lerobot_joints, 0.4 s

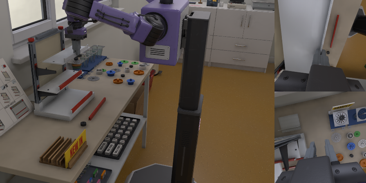R joints 122 36 53 94 -58 -73 73, 595 -182 1073, 29 -1 -96, -1 -100 1, 27. L joints 118 37 65 109 -44 -91 1, 460 111 1067, 0 -1 -100, -100 2 0, 3. Torso joints 823. Base. Camera -199 1437 1521, 23 -88 -41, -96 -27 3
{"right_j1.pos": 122.4, "right_j2.pos": 35.5, "right_j3.pos": 53.0, "right_j4.pos": 94.2, "right_j5.pos": -58.1, "right_j6.pos": -73.4, "right_j7.pos": 72.5, "right_grip.pos": 29, "left_j1.pos": 118.1, "left_j2.pos": 36.6, "left_j3.pos": 65.0, "left_j4.pos": 108.6, "left_j5.pos": -43.5, "left_j6.pos": -91.0, "left_j7.pos": 0.8, "left_grip.pos": 3, "t1.pos": 822.6, "forward.pos": 0.0, "left.pos": 0.0, "turn_left.pos": 0.0}

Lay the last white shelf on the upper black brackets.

{"right_j1.pos": 122.4, "right_j2.pos": 35.5, "right_j3.pos": 53.0, "right_j4.pos": 94.2, "right_j5.pos": -58.1, "right_j6.pos": -73.4, "right_j7.pos": 72.6, "right_grip.pos": 29, "left_j1.pos": 117.3, "left_j2.pos": 35.8, "left_j3.pos": 65.0, "left_j4.pos": 106.5, "left_j5.pos": -43.9, "left_j6.pos": -90.9, "left_j7.pos": -0.3, "left_grip.pos": 0, "t1.pos": 822.7, "forward.pos": 0.0, "left.pos": 0.0, "turn_left.pos": 0.0}
